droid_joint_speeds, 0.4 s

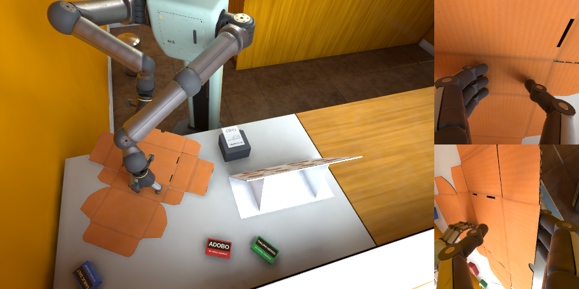R joints 110 13 -123 128 -66 -29 21, 473 -70 860, 50 1 -87, -86 -1 -50, 61, tips 0 -40 145, 23 38 146, 0 38 146, -23 38 146. L joints 88 -13 -135 23 -66 40 45, 690 56 800, 0 -1 -100, -1 100 -1, 59, tips 0 39 145, 23 -38 147, 0 -38 147, -23 -38 147. Torso joints 676. Base. Camera 987 420 1713, -55 -15 -82, -32 95 4

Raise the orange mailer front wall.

[0.31, 0.21, 0.20, -0.17, 0.02, 0.59, -0.37, 0.52, 0.000, 0.000, 0.000, 0.000, 0.000, 0.000, 0.000, 0.000, 0.000, 0.000, 0.000, 0.000, 0.00, 0.00, 0.00, 0.00, 0.00, 0.00, 0.00, 0.49, 0.000, 0.000, 0.000, 0.000, 0.000, 0.000, 0.000, 0.000, 0.000, 0.000, 0.000, 0.000, 0.000, 0.000, 0.000, 0.000]
